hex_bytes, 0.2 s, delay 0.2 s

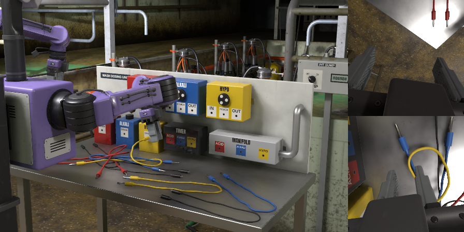R -67 509 1883, 24 97 -10, -38 0 -92, 30. L -485 328 1980, -14 99 2, -11 0 -99, 94. Base. Camera 610, 0 22 98, 100 0 0

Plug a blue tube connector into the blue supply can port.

8388089CA8A3A3B6E7AF7800800800800800800000800800800
